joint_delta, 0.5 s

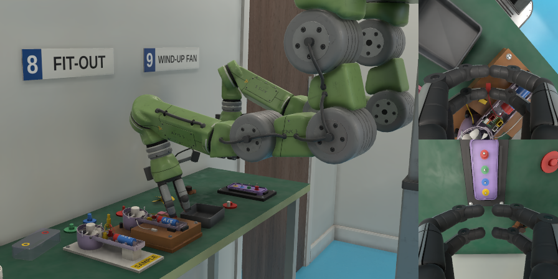R joints 5 -16 87 41 121 146 26, 501 -233 901, 0 0 -100, 0 100 0, 9, tips 18 -12 130, 18 13 130, -18 12 130, -18 -12 131. L joints -5 -15 85 30 118 159 70, 435 136 843, -31 -9 -95, -65 74 15, 0, tips 18 8 130, 18 -6 130, -18 -8 130, -18 9 131. Torso joints 670. Base. Camera -231 1123 1255, 50 -84 -19, -86 -51 2

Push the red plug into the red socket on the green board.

R500501503497498502498501t500500500i500500500m500500500r500500499 L549397418771700373945500t500499500i500502499m500503498r500496498 T499 B500500500
